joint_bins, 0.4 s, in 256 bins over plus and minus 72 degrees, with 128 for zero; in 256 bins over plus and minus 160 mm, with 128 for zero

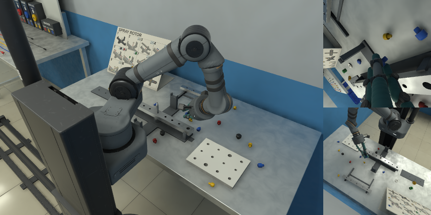R joints -25 84 47 117 28 67 -117, 466 -27 79, 32 66 -68, 10 -74 -66, 21. Torso joints 795. Base. Camera -273 -501 777, 61 51 -61, 64 -77 -1

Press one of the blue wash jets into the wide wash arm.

141 127 146 130 120 149 120 18 128 128 128 128
